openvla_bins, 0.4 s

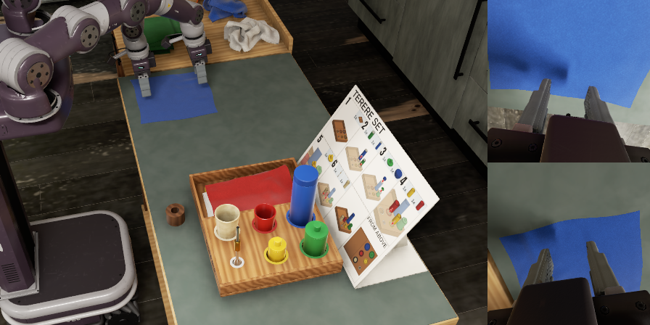R -138 -280 1886, 8 70 71, 26 67 -70, 46. L -311 -236 1862, 4 72 69, 25 66 -70, 46. Base. Camera 1158, 2 -73 -68

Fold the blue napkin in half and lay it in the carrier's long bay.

127 145 145 127 128 131 125 126 139 138 127 127 130 125 128 128 128
